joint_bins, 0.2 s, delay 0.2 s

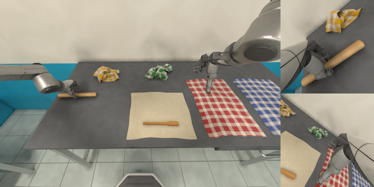R joints 55 74 -23 130 -108 97 -120, 483 -248 1082, 0 0 -100, 100 0 0, 104, tips 9 -10 133, 25 112 135, 7 113 135, -11 113 131. L joints 79 79 -107 93 -120 24 -122, 632 425 822, 3 0 -100, -100 -1 -3, 24, tips 15 -30 134, 25 -70 135, 7 -70 135, -11 -69 131. Torso joints 689. Base. Head 0 48. Camera 134 1 1386, 67 0 -75, 0 -100 0

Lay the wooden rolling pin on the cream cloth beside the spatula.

128 128 128 128 128 128 128 255 128 128 128 128 128 128 128 128 128 128 128 128 133 132 129 133 131 133 126 23 128 128 129 128 128 128 128 128 128 128 128 128 128 128 128 128 128 128
